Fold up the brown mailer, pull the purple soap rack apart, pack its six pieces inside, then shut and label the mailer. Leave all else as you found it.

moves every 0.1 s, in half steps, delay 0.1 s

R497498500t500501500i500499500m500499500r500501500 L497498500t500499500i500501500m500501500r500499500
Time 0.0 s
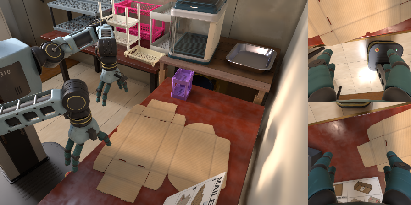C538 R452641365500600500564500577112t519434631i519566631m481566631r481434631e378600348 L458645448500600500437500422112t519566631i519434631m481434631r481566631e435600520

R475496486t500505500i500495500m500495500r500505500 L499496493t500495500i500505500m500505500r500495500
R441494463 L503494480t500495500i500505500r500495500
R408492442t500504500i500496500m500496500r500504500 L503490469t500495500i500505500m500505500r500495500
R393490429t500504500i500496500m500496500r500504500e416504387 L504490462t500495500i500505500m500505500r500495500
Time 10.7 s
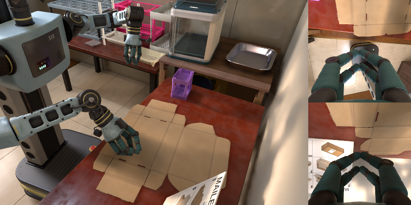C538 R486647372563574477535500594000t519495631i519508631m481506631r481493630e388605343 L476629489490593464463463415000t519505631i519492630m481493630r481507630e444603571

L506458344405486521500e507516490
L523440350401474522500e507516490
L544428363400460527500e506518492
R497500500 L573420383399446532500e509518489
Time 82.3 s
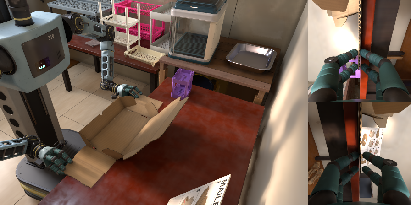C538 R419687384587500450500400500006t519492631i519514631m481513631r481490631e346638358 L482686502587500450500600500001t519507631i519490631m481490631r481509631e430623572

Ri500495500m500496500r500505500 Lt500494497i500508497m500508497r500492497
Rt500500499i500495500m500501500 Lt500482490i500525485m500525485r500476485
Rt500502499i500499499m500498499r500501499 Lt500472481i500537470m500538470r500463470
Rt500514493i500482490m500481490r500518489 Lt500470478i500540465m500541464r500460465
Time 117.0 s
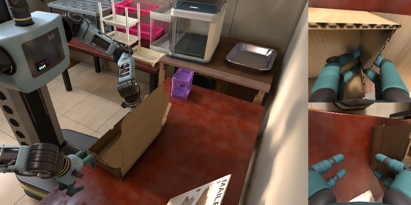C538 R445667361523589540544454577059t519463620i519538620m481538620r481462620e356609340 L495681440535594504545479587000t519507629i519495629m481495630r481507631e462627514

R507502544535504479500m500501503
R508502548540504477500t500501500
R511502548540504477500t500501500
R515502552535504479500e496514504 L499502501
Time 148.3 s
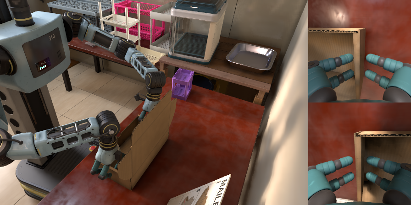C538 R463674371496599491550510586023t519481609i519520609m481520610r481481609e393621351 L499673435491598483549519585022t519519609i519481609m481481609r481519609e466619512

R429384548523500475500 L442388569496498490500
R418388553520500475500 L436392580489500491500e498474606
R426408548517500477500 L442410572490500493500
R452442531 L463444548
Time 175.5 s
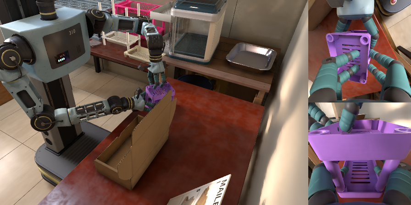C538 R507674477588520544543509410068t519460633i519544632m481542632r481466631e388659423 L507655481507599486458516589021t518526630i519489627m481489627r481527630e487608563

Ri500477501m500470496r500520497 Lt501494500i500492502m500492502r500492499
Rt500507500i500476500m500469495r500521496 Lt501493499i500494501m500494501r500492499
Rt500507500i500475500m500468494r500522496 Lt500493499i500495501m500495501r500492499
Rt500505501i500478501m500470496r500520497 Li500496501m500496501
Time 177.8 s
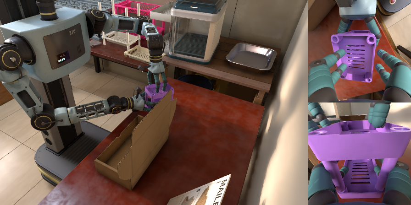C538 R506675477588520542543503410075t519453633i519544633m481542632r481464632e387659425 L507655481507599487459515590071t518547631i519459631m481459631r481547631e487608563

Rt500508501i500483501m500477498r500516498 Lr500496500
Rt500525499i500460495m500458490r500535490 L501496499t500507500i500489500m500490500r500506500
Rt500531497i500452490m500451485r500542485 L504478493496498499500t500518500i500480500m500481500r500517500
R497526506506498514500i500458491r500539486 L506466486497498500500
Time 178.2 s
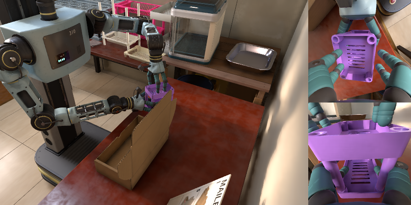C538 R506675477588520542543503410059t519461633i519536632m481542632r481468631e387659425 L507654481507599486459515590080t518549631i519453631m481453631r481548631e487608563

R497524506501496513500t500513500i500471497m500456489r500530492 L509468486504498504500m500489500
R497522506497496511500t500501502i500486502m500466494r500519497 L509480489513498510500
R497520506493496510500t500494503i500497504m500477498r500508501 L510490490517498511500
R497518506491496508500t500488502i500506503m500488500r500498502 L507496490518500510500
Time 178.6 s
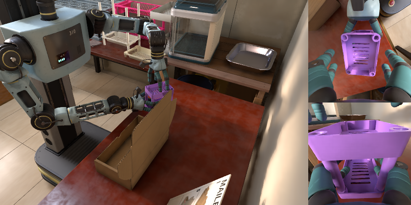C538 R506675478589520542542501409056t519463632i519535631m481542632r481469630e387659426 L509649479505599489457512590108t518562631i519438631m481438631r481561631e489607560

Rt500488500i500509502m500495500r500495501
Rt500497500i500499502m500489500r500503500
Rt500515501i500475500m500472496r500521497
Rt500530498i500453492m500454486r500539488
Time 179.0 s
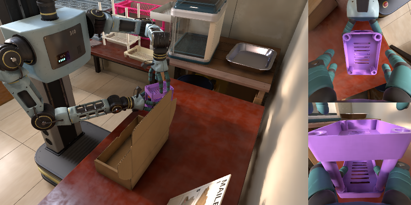C538 R506675478588521542543500410080t519451633i519547633m481541632r481465631e387659426 L509649478501600496457504590108t518562631i519438631m481438631r481562631e492608554

Rt500529497i500453490m500452484r500541486
Rt500520498i500462492m500453485r500538487
Rt500506501i500480499m500462491r500526494
Rt500496503i500494504m500472496r500514499
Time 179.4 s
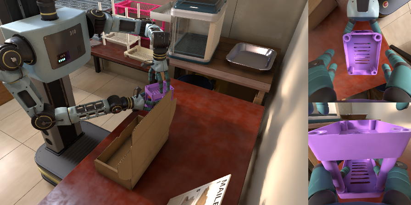C538 R506675478588520542543500410048t519467631i519531630m481541632r481470630e387659426 L509649478501600496457504590108t518562631i519438631m481438631r481562631e492608554

Rt500490503i500505504m500484499r500504502 L501502501
Rt500488501i500510503m500492500r500497502
Rm500494500r500499501
Rt500510501i500483501m500478498r500515499
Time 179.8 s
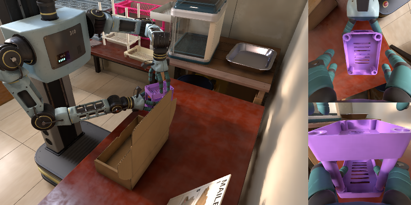C538 R506675478588521542543500410079t519451633i519546633m481541632r481465631e387659426 L510649479501600496457504590108t518562631i519438631m481438631r481562631e492608554

Rt500526499i500458494m500459489r500534491
Rt500530497i500451490m500452484r500542486
Ri500459491r500543484
Rt500515499i500468494r500537487 Lm500499500r500501500
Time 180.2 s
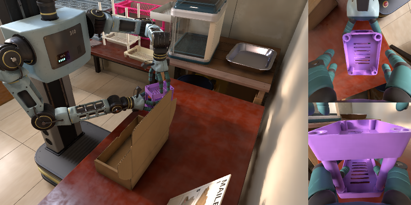C538 R506675478588520542543500410050t519466631i519532631m481541632r481469630e387659426 L510649479501600496457504590108t518562631i519438631m481438631r481562631e492608554

Rt500511501i500472497r500535489 Lt500501500i500498500m500498500r500502500
Lt500503500i500497500m500497500r500503500
Lt500503500i500497500m500497500r500503500
Rt500514500i500469495 Li500498500
hold
Li500499500r500501500
hold
Rt500512500i500473497m500456487r500531491 Lt500498500i500503500m500502500r500497500
R496506501t500505501i500488500m500479498r500515498 L500502503501498501500t500494500i500506500m500505500r500494500
R497492500t500499500i500501500m500501500r500499500 L501504504
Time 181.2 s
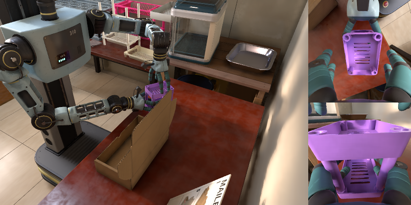C538 R506675478588520542543500410051t519466631i519532631m481541632r481470630e387659426 L510649479501600496457504590112t518565631i519435631m481435631r481565631e492608554

R499488501t500498500i500502500m500503500r500498500 L503508506504496501500t500495500i500505500m500504500r500495500
R501488501t500497500i500502500m500505500r500498500 L501508507504496501500t500498501i500503501m500502501r500497501
R504494501499496504500t500489500i500511500m500512500r500487500 L501508507506496500500t500491502i500513503m500513503r500487503
R504496501t500488499i500512500m500513499r500485500 L500508508504496501500t500499500i500502500m500501500r500498500
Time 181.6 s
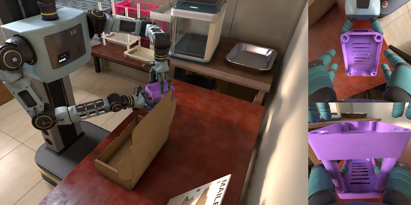C538 R506674479588523543544500410060t519462631i519538631m481544632r481465630e387659426 L510651480500600498455502589102t518559631i519441631m481440631r481559631e492608554

R504498501499496501500t500490499i500511500m500512499r500486500 L500506506504498501500t500494500i500509501m500509501r500491501
Rt500497499i500504500m500502499r500494500 Lt500504499i500495498m500497498r500505498
Rt500502500i500499500m500495500r500500501 Lm500497498
Ri500497500m500498500r500504500
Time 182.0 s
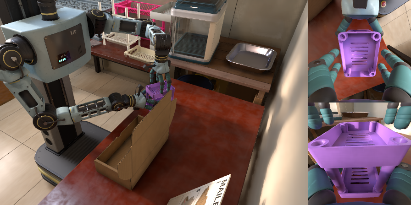C538 R507673479586524544545500411084t519450631i519550631m481556631r481450631e389659425 L511652481499600500454500589090t518554632i519448632m481447633r481552632e492608554

Rt500506500i500494500m500488500r500506500
Rt500506500i500494500r500505500 Lm500499500
Rt500506501i500491501m500492501r500509501
Rt500505501i500491501m500496501r500508501
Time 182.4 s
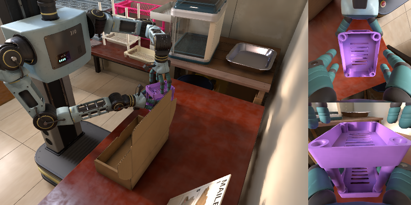C538 R507673479586524544546500411073t519456631i519545631m481546631r481455631e389659425 L511652481499600500454500589099t518558631i519442631m481442631r481558631e492608554

Rt500501500i500499500m500498500r500501500
Rm500497500
Ri500502500r500498500
Ri500501500m500497499r500499500
R497506500i500501500m500497499
R497514500
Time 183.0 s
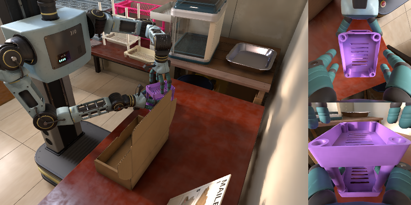C538 R507673479586524544546500411068t519458631i519542631m481543631r481457631e389659425 L511652481499600500454500589100t518558631i519442631m481442631r481558631e492608554

R497520500m500498500
R499524499m500498500
R499522499r500501499 L499512499
L500526500
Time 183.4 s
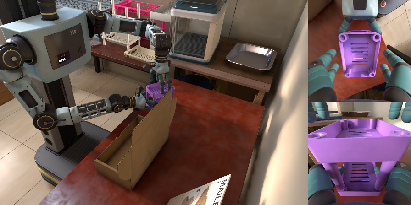C538 R507675479586523544546500411069t519458631i519543631m481542631r481457631e390658424 L510652481499600500454500589100t518558631i519442631m481442631r481558631e492608554

Rr500502500 L500540500
Ri500499500m500498501 L500546500
Rt500500501 L500546500
L500546500t500498500i500503500m500502500r500497500
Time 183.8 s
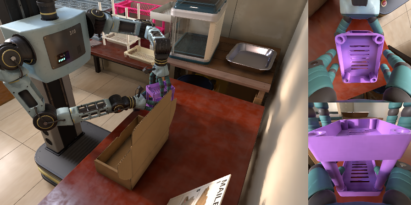C538 R508675479587523544546500411069t519458631i519543631m481542630r481457630e390658424 L510657481499600500454499589100t518558631i519442631m481442631r481558631e491610554

L500536500t500488500i500513500m500512500r500487500
Rt500501500r500503501 L500524500
Ri500497500m500496500r500505501 Lt500489498i500512496m500511499r500488496
Rt500505499i500491500m500490500r500510500 L500506500t500493501i500514501m500512501r500487501
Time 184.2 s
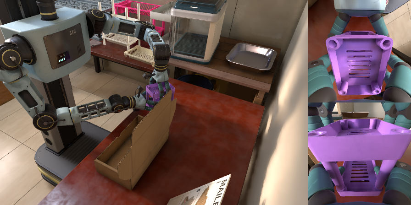C538 R507675479587523544546500411069t519457632i519542631m481542631r481457631e390658424 L510663481500600500454500589085t518550631i519449631m481449631r481551631e490612554

Rt500508499i500485499m500484499r500516499 L500508500t500479500i500535498m500534498r500466498
Rt500505500i500490500m500488500r500512500 L500508500t500466497i500553490m500552490r500448490
Rt500501500i500497500m500492500r500508500 L500512500t500463495i500555486m500554487r500444486
Rt500498500i500502500m500494500r500506500 L500514500
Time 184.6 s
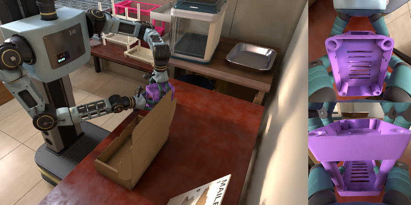C538 R507675479587522544546500411056t519462631i519534631m481541631r481458631e390658424 L510664481500600500454500589079t518548630i519453630m481453631r481548630e490612554

Rt500497500i500503500m500496500r500505500 L500516500
Ri500503500m500497500r500504500 L500518500
Rt500498500r500503500 L500520500
Ri500502500m500498500r500502500
Rt500499500
hold
Rt500499501i500501501
Rr500501501
Rm500498500r500501500
Rr500502500
Rt500503500i500496500m500494500r500506500
Rt500506500i500491500m500489500r500511500
Rm500490500r500509500 L501516501
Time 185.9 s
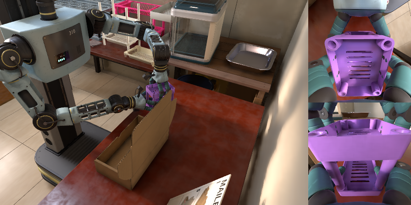C538 R507675479587522545546500411066t519458631i519539631m481541631r481459631e390658424 L510664481500600500454500589079t518547630i519453630m481453631r481548630e490613554

R500524500t500502500i500496500m500493500r500507500 L501508501
R500526500t500499500i500499500m500495500r500505500 L500500500
Rt500498500i500502500m500496500r500504500 L500494500
Rt500498500m500497500r500503500 L500488500
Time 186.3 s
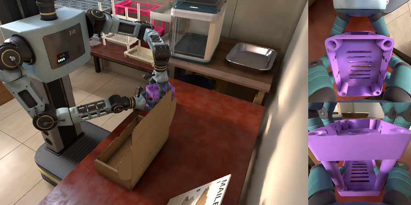C538 R507675479587522545546500411061t519459631i519537631m481541631r481458631e390658424 L510664481500600500454500589079t518547630i519452630m481453631r481548630e490612554

Ri500502500r500502500 L500484500
R499526499t500499500m500498501 L500480500
Ri500501500 L500478500
Ri500501500m500499501r500502501
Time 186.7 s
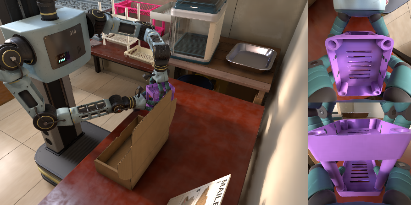C538 R508675479587522544546500411066t519457631i519539631m481541630r481458630e390659424 L510664481500600500454500589079t518547630i519452630m481452631r481548630e490612554

hold
Ri500501500r500502501 L499480499
hold
hold
Rr500502500 L499480499501500501500
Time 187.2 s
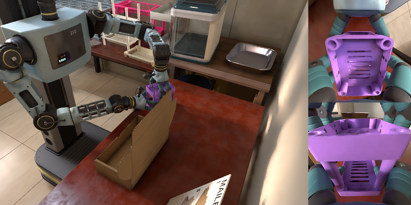C538 R508675479587522544546500411067t519457631i519540631m481541631r481457631e390658424 L511663481500600500454500589079t518547630i519452630m481452631r481548630e490612554

R496528499494498503500 L499480499506500503500
R496528499493498501500 L499480499508500506500
R496528499492500500500 L499478499510500507500
L497480500510500507500
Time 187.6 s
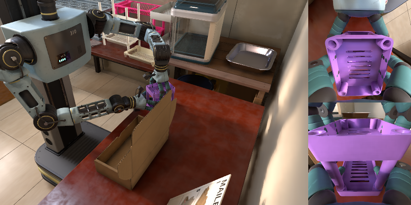C538 R508675479587522545546499411068t519457631i519540631m481541631r481458630e390658424 L511663481499600502454497589079t518547631i519452630m481452631r481548631e491612553

L497480500
L497480500
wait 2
R494528497489500500500 L497480500510500507500
R494528497486500500500 L497480500513500507500
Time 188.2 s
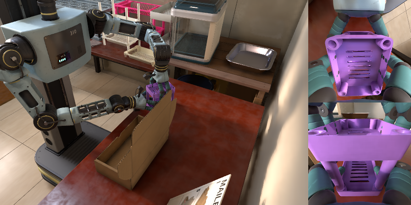C538 R508675479587522545546500411068t519457631i519540631m481541631r481458630e390658424 L511663481498600503454496589079t518547631i519452630m481452631r481547631e491612552

R496528499483500497500 L499480499516500510500
R496530499483500497500 L499480499516500510500
R496530499483500497500
L499482501513500507500
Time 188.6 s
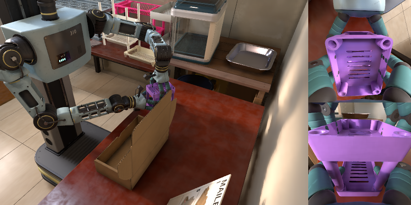C538 R508675479587521544546498411068t519457631i519541631m481541631r481457630e390658424 L510663481497600506454493588079t518547631i519452630m481452631r481547631e491612551

hold
hold
hold
L499480499514500509500
R494530497483500497500 L499480499517500509500
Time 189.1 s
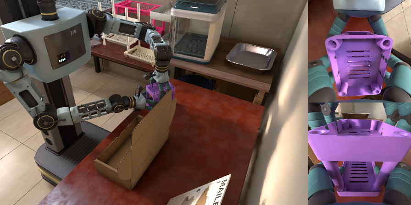C538 R508675479587522544546498411068t519457631i519541631m481541631r481457630e390658425 L510663481497600506454493589079t518547631i519452630m481452631r481547631e491612551

L499478499518500510500
R494532497480500497500 L497478500518500510500
L497480500516500513500
L497480500513500516500
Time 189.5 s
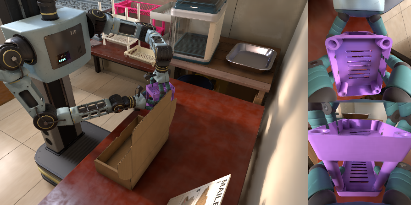C538 R508675479587521544546497411068t519457631i519541631m481542631r481458630e390658425 L510663481496600508454491588080t518547631i519451630m481452631r481547631e492612550

L500482497513500510500
L500484497513500501500
Rt500501500i500501501m500501500r500500501 L499484499514500494500
L499486499513500493500
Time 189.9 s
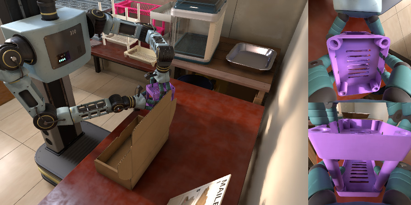C538 R508675479587522544546495411069t519457631i519542631m481542631r481458630e389658425 L510662481494599512454487588080t518547631i519451630m481450631r481547631e492612548

hold
hold
Rr500500502
R500500500500500500500 L500500500500500500500
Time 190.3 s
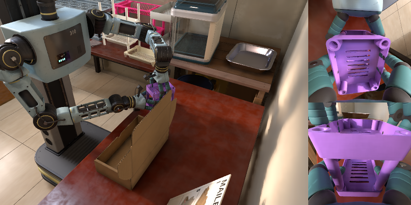C538 R508675479587522544546495411069t519458631i519543631m481543631r481458630e389658425 L510662481496599513454486588080t518547631i519450630m481449631r481547631e492612547

Ri500499500
R500500500i500498500m500499500
hold
Ri500498500
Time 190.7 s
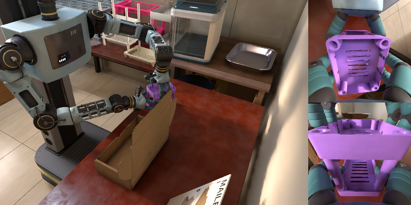C538 R508675479587522544546497411069t519458631i519543631m481543631r481458632e389659425 L511662481496599512454487588080t518547631i519450630m481450631r481547631e492612548

Rm500498500
Rr500501499
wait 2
Rm500498500
R497510500493500499500 L496494499504500501500
R494524500483498497500m500497500 L494488497506500506500
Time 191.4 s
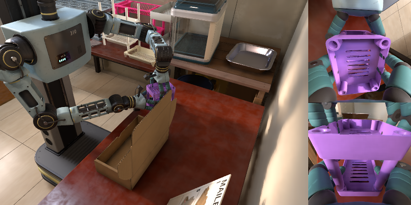C538 R508675479587521544545496411068t519458631i519542631m481543631r481458631e389659425 L511662481496599512454487588080t518547631i519450630m481450631r481546631e492612548

R493532499480498497500 L494484497507500507500
hold
R496532499
Ri500498501r500500501
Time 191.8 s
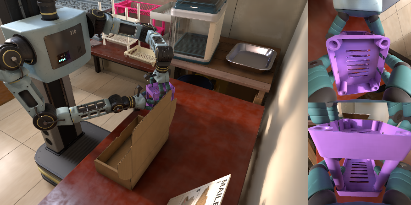C538 R507675479588521544546494411068t519458631i519542631m481542631r481458631e389659425 L510662481494599512454486588081t518547631i519450630m481450631r481547631e492612548

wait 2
R499532499489500503500 L497484497504500501500
R499532499493500504500 L499482499501500501500
R499532499499500507500 L499480499499500499500
R497530497500498508500 L500480497496502499500
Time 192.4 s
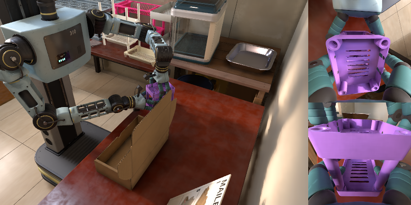C538 R507675479587521544546497411069t519458631i519542631m481542631r481458631e389659425 L510662481495599512454487588081t518547631i519450630m481450631r481547631e492612548

R497530497503498508500 L500478497494502497500
R497530497506500509500r500499501 L500476497490500496500
R497528497508500511500 L500474497487500493500
R497528497510500513500m500499500 L499474496484500493500
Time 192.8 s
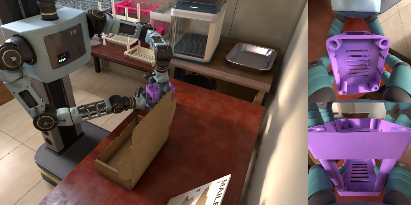C538 R508675479587522545546500411068t519457631i519541631m481542631r481458631e390658424 L510662481495599510454489588081t518547631i519450630m481449631r481547631e492612549

R496528499510498513500i500501500r500500501 L499474496483500497500
R496530499 L500478497484500501500
Rt500502500m500498501 L501482499492500500500
L500484500499502496500
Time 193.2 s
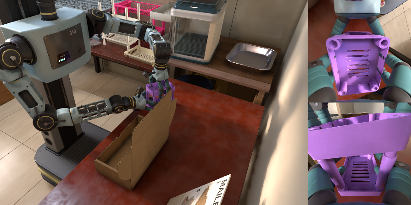C538 R508675479586522546546505411069t519457631i519541632m481543630r481459632e391658423 L510660481497600503454496588081t518547631i519450630m481449631r481547631e491612552

R496532499501500507500 L499486499503502492500
L499486499504500490500
Rt500502501r500498500 L499488499501500496500
L500488500499500501500
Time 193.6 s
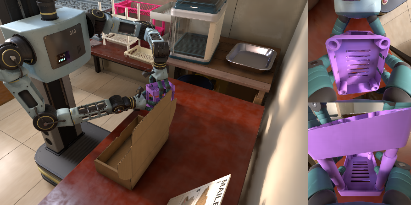C538 R508675479586522546546506411069t519457631i519542631m481543631r481459632e391658423 L510660481502600502454499589081t518547631i519450630m481449631r481547631e491612553

Rm500497501 L500488500499502504500
hold
Rt500503501r500498500
L499488499501500501500
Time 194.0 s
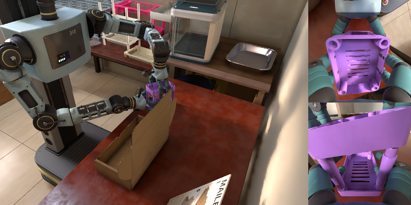C538 R508675479586522546546505411069t519457631i519542631m481542631r481459631e390658423 L510660481501600500454500589081t518547631i519450630m481449631r481547631e490612554

Rt500504500
hold
R496532501499498507500r500497500
R496532501496500504500t500503500 L499486499506502503500
R496530501490500501500 L499484499510502504500
R496530501487500499500 L499482499511502506500
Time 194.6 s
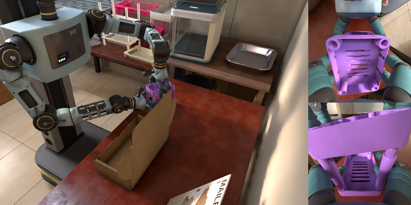C538 R508675479586522546546504411067t519459631i519542631m481542631r481458631e390658423 L510660481500600501453499589081t518547631i519450630m481449631r481547631e491612554

R496530501484498499500 L499480499511500506500
R494528500484498499500r500498500 L499478499511500506500
R494528500483498497500t500500501 L499476499513500507500
R494528500479500496500m500498500 L499476499516500507500
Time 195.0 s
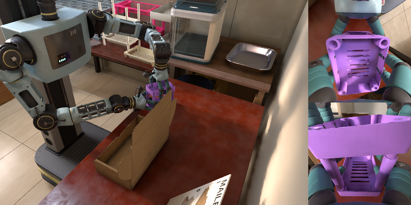C538 R508675479587522545546499411066t519460631i519542631m481541631r481458631e390658424 L510660481498600505454495589081t518547631i519450630m481449631r481547631e491612552

Ri500500499 L499476499513500510500
R496532499483500497500 L499482499508500511500
Rt500499500m500499500
Rt500499499 L501502501504500501500
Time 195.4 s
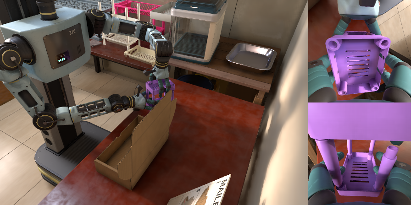C538 R507675479587522544546494411066t519460632i519542631m481541631r481458631e389658425 L510657481494599509454489588081t518547631i519450630m481449631r481547631e492611549

Rt500499499 L501504501507500493500
Rt500499499m500500499 L501502501509500489500
Ri500500501
Rm500501500r500498501 L501502501501500501500
